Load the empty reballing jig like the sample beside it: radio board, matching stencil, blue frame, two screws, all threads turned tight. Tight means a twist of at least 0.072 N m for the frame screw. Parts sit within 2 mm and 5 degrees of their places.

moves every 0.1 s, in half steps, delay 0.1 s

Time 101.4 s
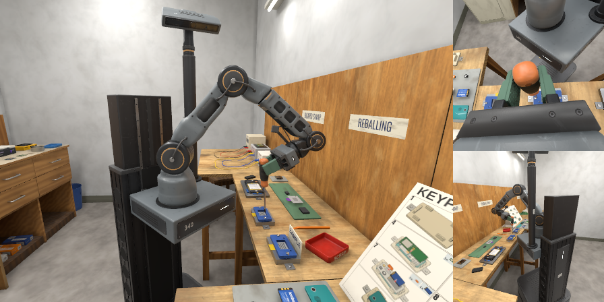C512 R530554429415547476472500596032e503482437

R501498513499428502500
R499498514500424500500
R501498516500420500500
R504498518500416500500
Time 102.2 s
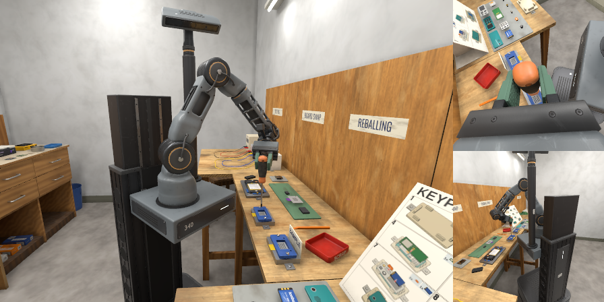C512 R532554436488547412401499513032e484472449

R505504521501426498500
R505504521501432498500
R503504520500440500500
R503504517500448500500
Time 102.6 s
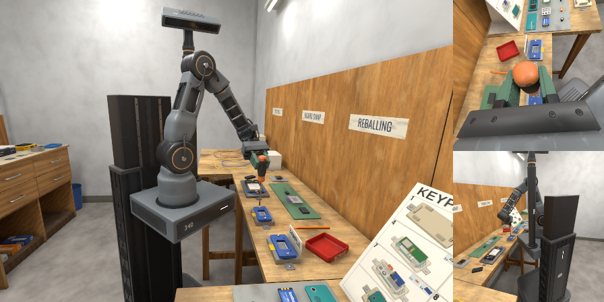C512 R533555440533547418407500463032e472468447

R503502512500460500500
R503500507500478500500
R500500503500492500500
hold
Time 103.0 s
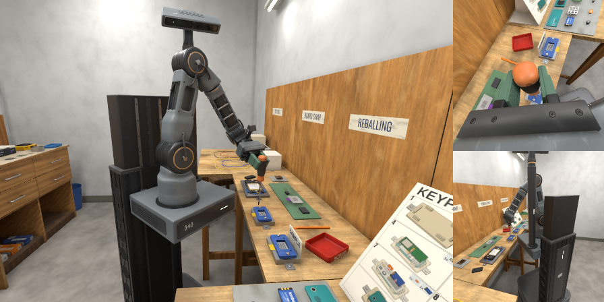C512 R533555442548547426416500446032e467467444

hold
R504504505
R509508509
R510512510
